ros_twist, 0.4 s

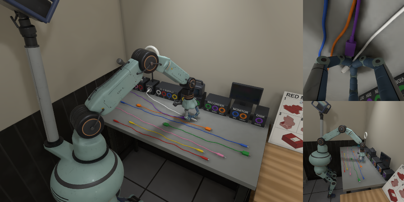R 525 -275 -1, -2 -15 -99, 100 -6 -1, 1, tips 0 -12 131, 3 3 131, -8 5 130. Base. Camera -436 -607 786, 70 46 -54, 52 -85 -4

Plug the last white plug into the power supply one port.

twist: {linear: {x: 0.000, y: 0.001, z: 0.054}, angular: {x: 0.00, y: 0.00, z: 0.00}}
gripper: {position: 0.017}
thumb: {thumb_x: 0.000, thumb_y: -0.007, thumb_z: 0.012}
index: {index_x: 0.008, index_y: 0.004, index_z: 0.021}
middle: {middle_x: -0.009, middle_y: 0.005, middle_z: 0.019}
cmd_vel: {linear: {x: 0.000, y: 0.000}, angular: {z: 0.000}}
